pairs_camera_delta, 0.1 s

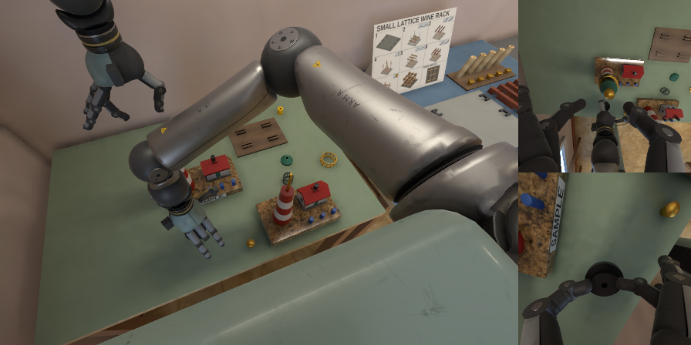R -178 156 667, 1 55 83, 70 59 -40, 31, tips 0 -26 129, 23 83 143, 0 23 130, -23 82 143. L -261 -138 521, -1 53 84, 93 -30 20, 55, tips 0 37 145, 23 -102 129, 0 -36 147, -23 -103 129. Base. Head -21 57. Camera 1531, 0 -54 -84

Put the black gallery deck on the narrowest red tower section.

R: position x=+41 y=-26 z=-37 rotation rx=-0.2 ry=+0.2 rz=-0.2 grip=-15 thumb thumb_x=+0 thumb_y=+4 thumb_z=-1 index index_x=+0 index_y=-1 index_z=+0 middle middle_x=+0 middle_y=-4 middle_z=-2 ring ring_x=+0 ring_y=-2 ring_z=+1 | L: position x=+1 y=+0 z=+0 rotation rx=+0.0 ry=-0.1 rz=+0.0 grip=+1 thumb thumb_x=+0 thumb_y=+1 thumb_z=+0 index index_x=+0 index_y=+0 index_z=+0 middle middle_x=+0 middle_y=+0 middle_z=+0 ring ring_x=+0 ring_y=+1 ring_z=+1
